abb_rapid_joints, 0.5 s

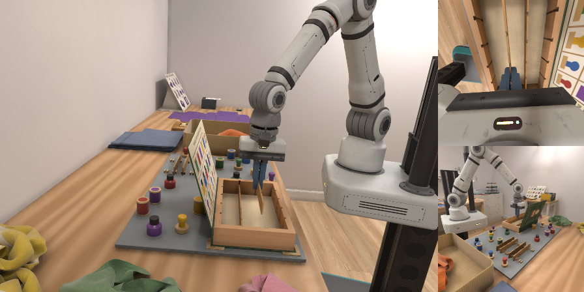R joints -51 26 112 0 42 -52, 364 378 92, 0 0 -100, 97 24 0, 2. Torso joints 452. Camera 286 1101 402, 24 -93 -29, -96 -27 7
MoveAbsJ [-51.3,26.1,112.0,-0.3,42.0,-52.4], vmax, fine, tool0;
g_MoveTo 2.0;
Set_torso [452.0];

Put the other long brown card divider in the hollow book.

MoveAbsJ [-54.4,28.4,110.0,0.1,41.4,-49.6], vmax, fine, tool0;
g_MoveTo 0.0;
